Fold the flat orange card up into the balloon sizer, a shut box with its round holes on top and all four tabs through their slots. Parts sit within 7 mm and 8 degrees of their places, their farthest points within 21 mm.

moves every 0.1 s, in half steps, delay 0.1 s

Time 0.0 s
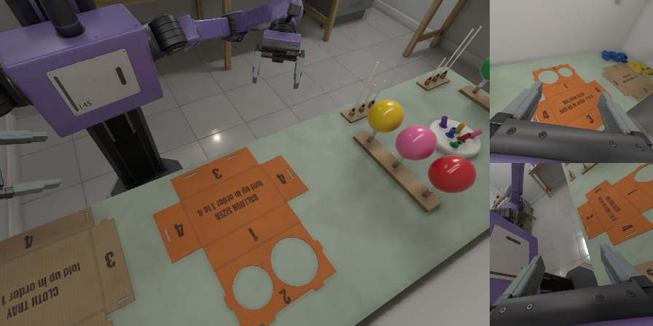C555 R402614326566552554539538416094e289609322 L520605381487538408401497513094e492627494

hold
B502500505
B506500519
L502500500 B511500538
L504502501 B516501556
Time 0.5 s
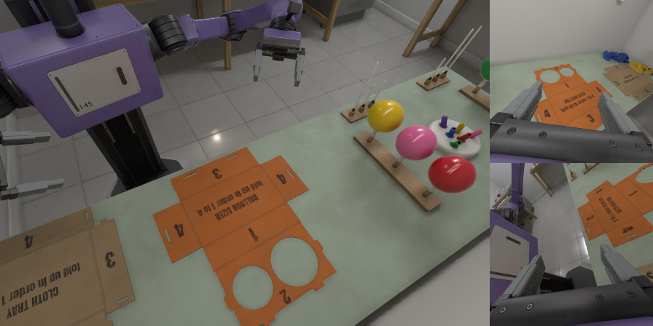C555 R407613325563552557543538418094e295609316 L523604386491538408400497509094e490627498

R506500501 B519501565
L504502503 B520501568
B519501562
B516501552
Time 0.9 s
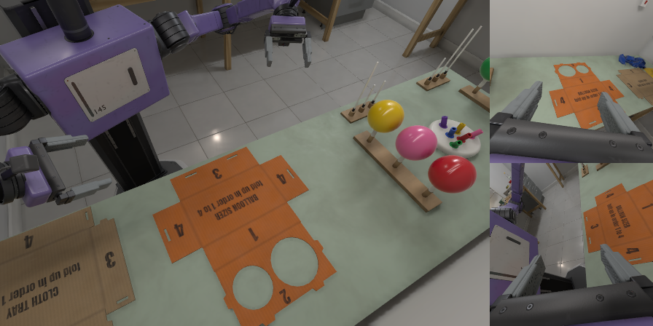C555 R431614326552552568557538427094e322609296 L533605407508538408401497490094e479628510

R498500500 B511500535
L498498500 B504500516
R494500499 L496498497
hold
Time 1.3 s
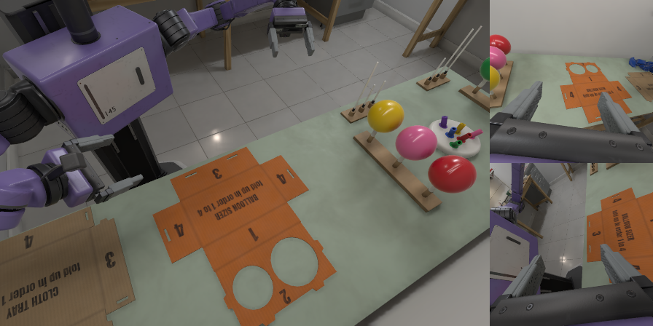C555 R439614327547552571562539431094e332609290 L536605415514538408401497484094e475628514

hold
hold
hold
hold
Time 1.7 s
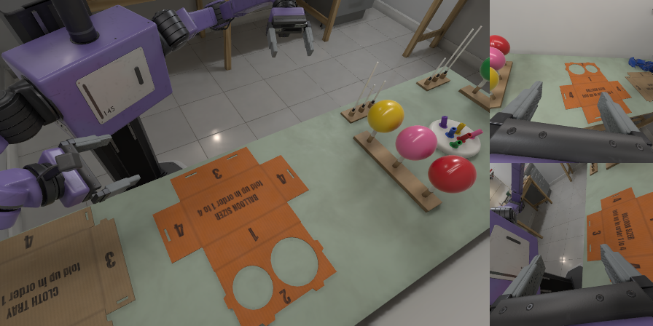C555 R438614327547552571561538431094e331609290 L535605414514538408401497484094e475627514

hold
hold
hold
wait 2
Le495490505
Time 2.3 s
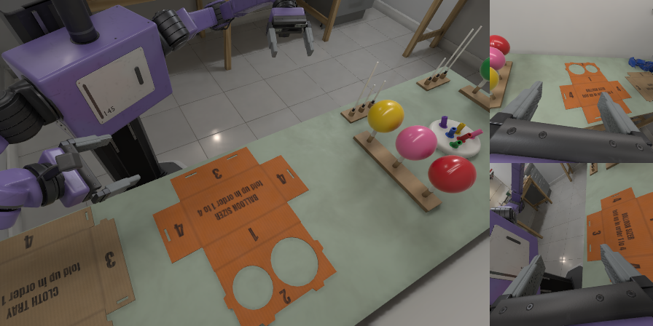C555 R438614327547552571561538431094e331609290 L535605414514538408401497484094e475627514

R500500500500500500460 L500500500500500500460e492480509
R504502499500502500460 L500502500498498498460e486484512
R509504496498506500474 L498504500497494493460
R520510491498512502500 L496508497492488486486
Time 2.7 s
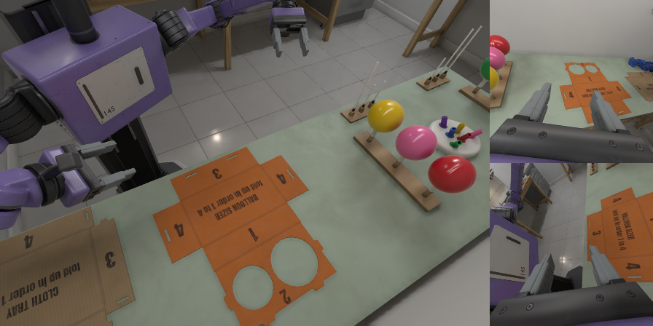C555 R438614327548552571561538431050e331609290 L535605414514537408401498484043e474625516

R533518488496518501500 L494514497489482480500
R546524484493524503500 L492520497485474473500
R553526479491530503500 L492524497481470470500
R555528477491532503500 L500524498475468469500
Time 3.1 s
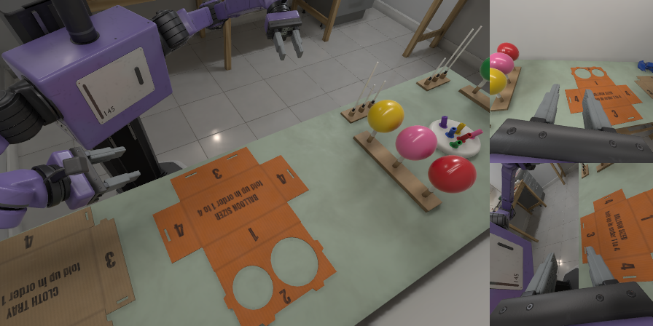C555 R442616325552554566555537426050e332609290 L535607414525531408403505475040e468629517

R555528477492532501500 L514522500473468471500
R555528477492532501500 L532528504470468474500
R557528478491532503500 L544534506468468476500
R557528476491532503500 L546548504465470478500
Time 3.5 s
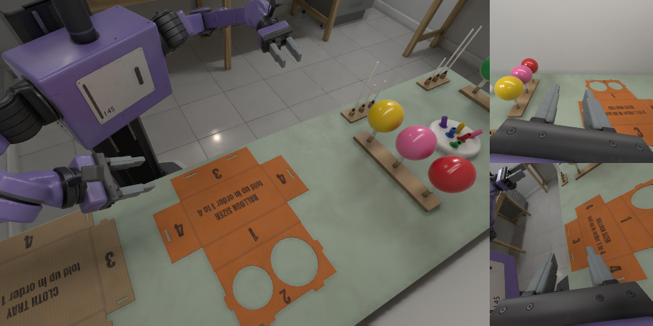C555 R451621322562557554541535416050e335608288 L536611414545513412411516457040e458637518

R557528476491532503500 L538562503463470479500
R555530475491534503500 L517574495463472479500e472516499
R553528475492534501500 L490584490461476477500e479494506
R553528475492534501500 L457582488464480471500e482484509
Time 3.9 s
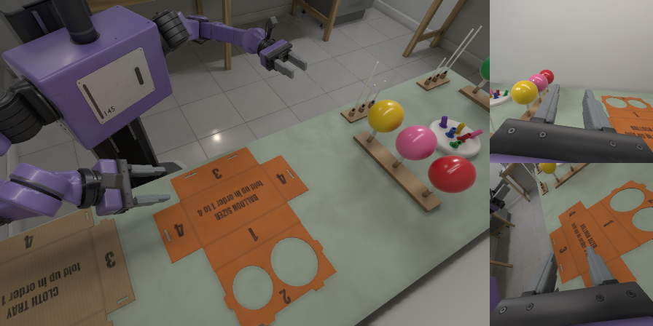C555 R461626318570561538523531408050e341607286 L542621414560487421422515439040e452642517

R553528475492532501500 L429572489468486466500e483494505
R553528475491532503500 L408548490473494459500
R553528475491532503500 L398526490480500454500
R553528477491532503500 L400508490488504451500
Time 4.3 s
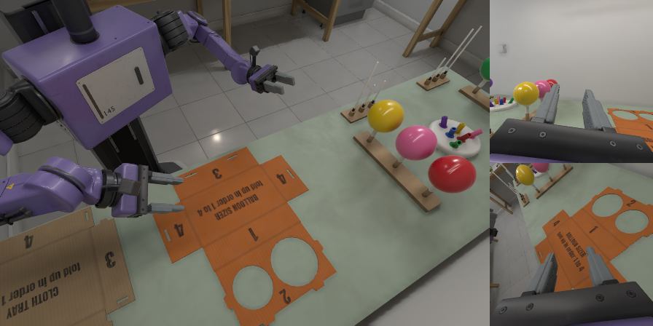C555 R468630314574562524508527404050e346607284 L534632412562466429430516431040e449642518

R553528477491532503500 L408500492495508448500
R553526475491532503500 L424502493499510447500
R551528475491534503500 L440508493503512448500
R551528475491534503500 L453514492507512448500
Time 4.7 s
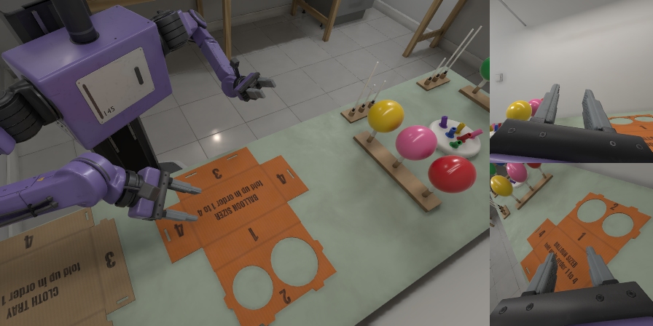C555 R478635310576565506489522403050e357605282 L518633411546446430435533432040e450640518

R551528475491534503500 L463520491509514451500
R551526475492532501500e571500499 L467522492511516451500
R551528475492532501500 L471526491513518451500
R551528477492532501500 L473528491515518452500
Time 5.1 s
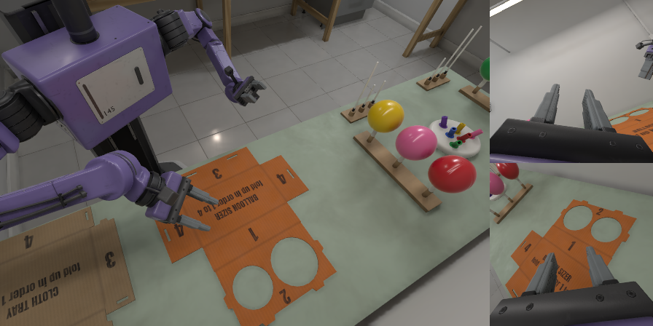C555 R485639306575566492474518405050e365604281 L512636410528440425441550437040e455639518

R549528476491532503500 L473530491516520454500
R549528476491532503500 L475530491516520456500
R549530476491532503500 L475530491518520456500
R549530474491532503500 L475530491518522456500
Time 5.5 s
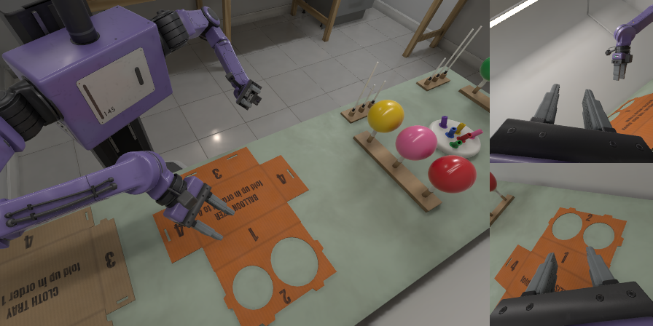C555 R494644302571566474455513412050e380603283 L507641408502443418451571449040e465635516

R549530474493532503500 L475530491520522457500
R549532474493532503500 L475532491520524459500
R549532476491532503500 L477532492520524459500
R547532476491532503500 L477534494522524459500
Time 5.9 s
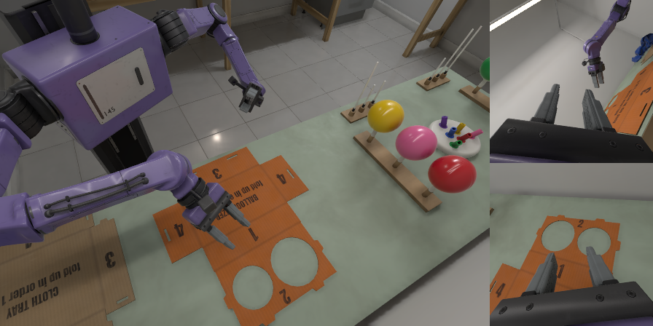C555 R502649298564566460440509420050e392603286 L503646407480454414464586463040e473631515

R547532476491532503500 L477534494522524459500
R547534474491532503500 L477536494522524459500
R549536474491532503500 L477536494521526461500
R549538474493532503500 L479538492521526461500
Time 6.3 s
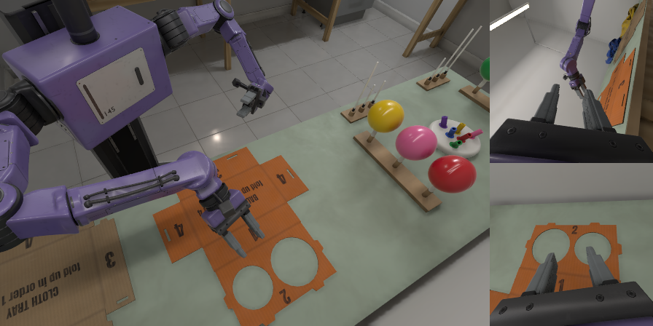C555 R509653294556565448429505430050e402603290 L500651406462468413479594475040e478627513

R548540472493530503500 L479538492523526461500
R543542473493528503500 L479540492523528461500
R539546474495524503500 L479544492523528461500
R531548477498518502500 L479552490522528465500
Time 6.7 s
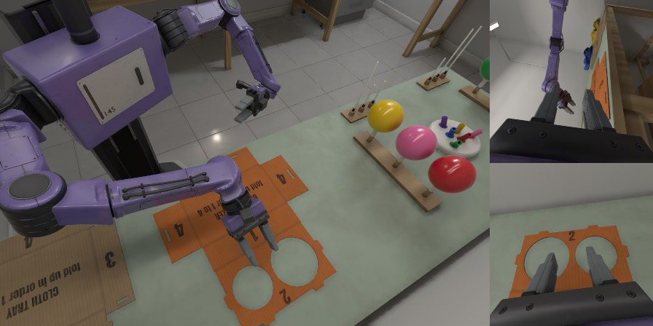C555 R516660290545564437418502443050e414606298 L497657405445488417497599488040e484622510

R524552478500510502500 L478562484522528467500
R516550480 L481574472517524483500
R511546482 L483584458509516506500
R509536485502500500500 L486580453502506521500
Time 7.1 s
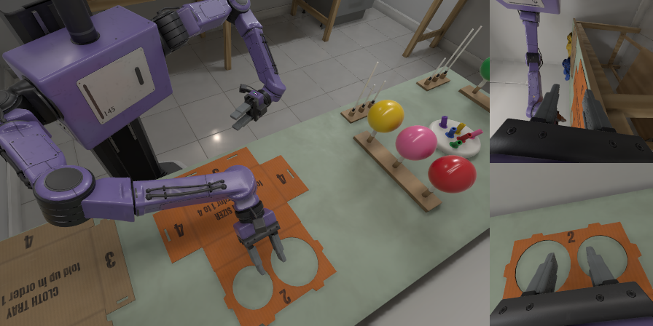C555 R521668286539563433413500450050e421613305 L493667402432509427513599500040e499610496

R506526491 L490566455499500526500
R503514496 L493542470
L497522485500498510500
hold
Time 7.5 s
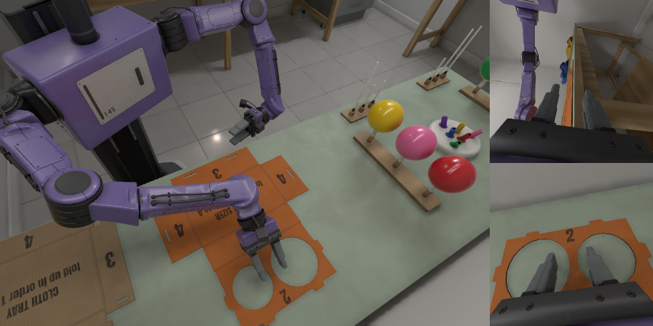C555 R522673284538564434413500450050e421615305 L492677396430501429502600500040e507611483

L500502498
R500500498
hold
hold
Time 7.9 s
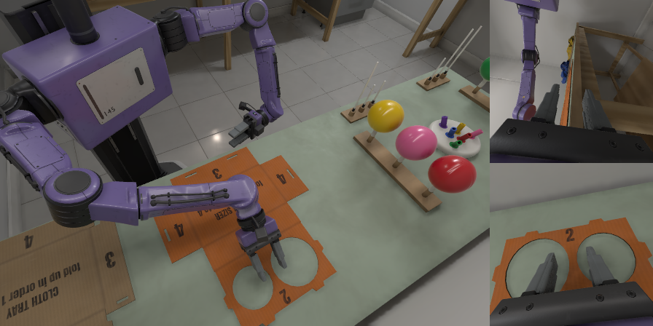C555 R522673284539564434413500450050e421615305 L492678395430500428500600500040e508612481

R500500500500500500490
R500502500
R500508500
R502512500
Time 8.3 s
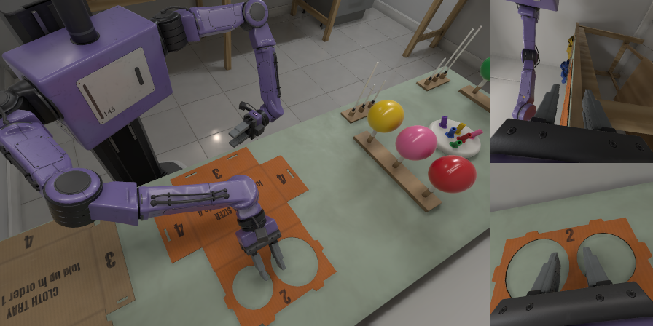C555 R522673284538564434413500450040e421615305 L492678395430500428500600500040e508612482

R502514500
R502514500
R500514500
R500514502
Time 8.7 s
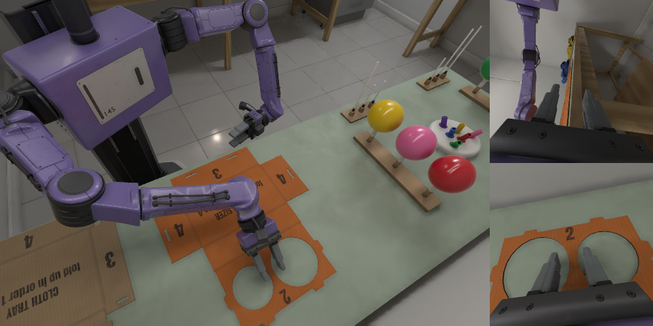C555 R522675284538564434413500450040e422617306 L492678395430500428500600500040e508612482

R498514502
R500514502
R500514500
R500500500
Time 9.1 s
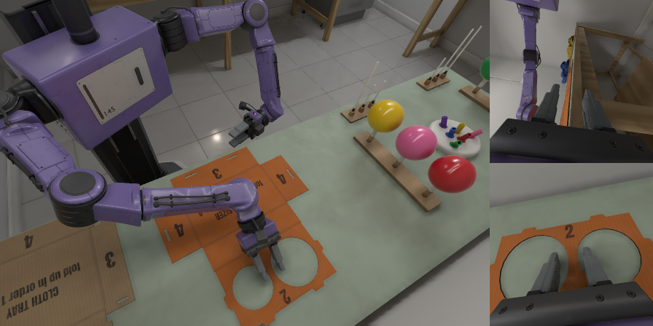C555 R522676285539564433413500450040e422617306 L492678395430500428500600500040e508611482

hold
hold
hold
hold
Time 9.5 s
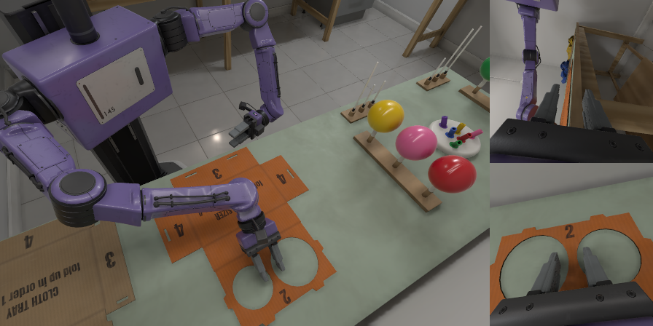C555 R522676285539564433413500450040e422617306 L492678395430500428500600500040e508612481

hold
R500500500500500500471
hold
hold
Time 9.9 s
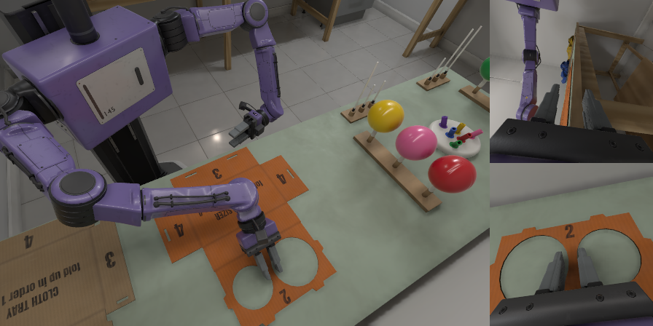C555 R522676285538564434413500450016e422617306 L492678395430500428500600500040e508612482

R498500500
hold
R498500500500500500494
R498500502
R490500508
R480498519500502500500
R467498535
